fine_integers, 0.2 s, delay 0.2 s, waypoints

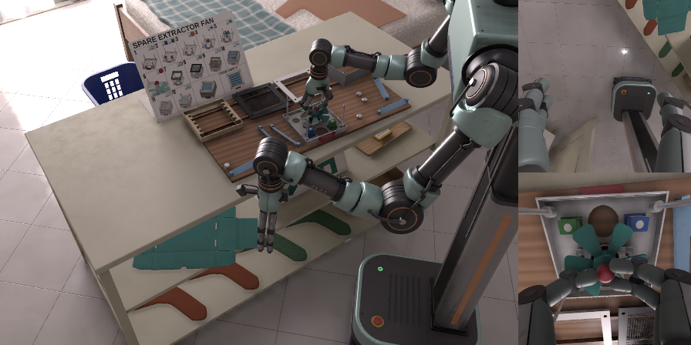R 473 -305 76, 1 1 -100, 77 64 2, 11, tips 0 -16 129, 12 13 131, -12 12 131. L 512 318 193, 0 0 -100, 0 -100 0, 126, tips 0 75 145, 12 -74 147, -12 -74 147. Base. Camera 354 1119 1214, 16 -68 -71, -98 -21 -2
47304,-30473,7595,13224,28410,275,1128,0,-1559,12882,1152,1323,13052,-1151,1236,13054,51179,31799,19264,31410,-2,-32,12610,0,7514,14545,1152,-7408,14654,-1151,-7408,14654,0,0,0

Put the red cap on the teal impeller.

47276,-30459,6897,13215,28402,281,0,0,-1244,12802,1152,1068,12944,-1151,997,12947,51182,31796,19263,31409,-2,-17,12610,0,7516,14543,1151,-7410,14652,-1152,-7410,14652,21,14,0
